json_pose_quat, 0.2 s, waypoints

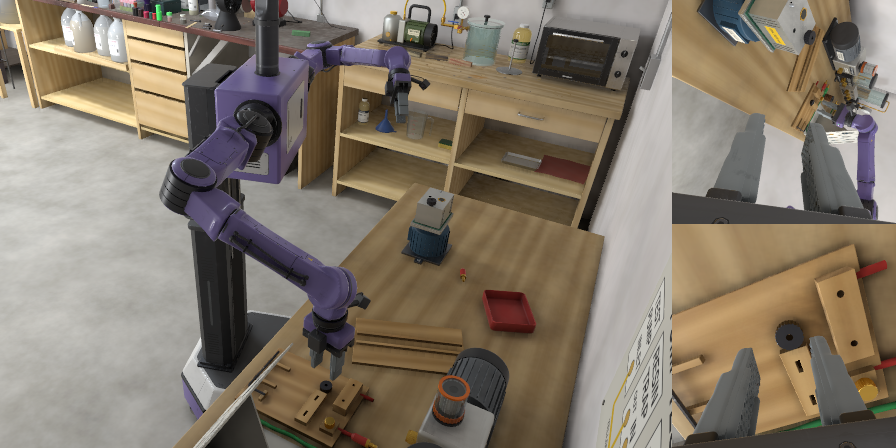R 344 -611 77, 0 1 -100, 88 -48 -1, 40. L 415 200 331, 19 -80 -57, 15 -56 82, 30. Base. Camera 451 -1417 934, -11 84 -53, 98 17 6
{"right": {"position": [0.344, -0.611, 0.077], "rotation": [0.004, -0.860, -0.509, -0.002], "gripper": 0.040}, "left": {"position": [0.415, 0.200, 0.331], "rotation": [0.458, 0.880, 0.111, 0.051], "gripper": 0.030}, "base": [0.000, 0.000, 0.000]}

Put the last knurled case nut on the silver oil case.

{"right": {"position": [0.343, -0.613, 0.058], "rotation": [0.002, -0.859, -0.512, -0.002]}}
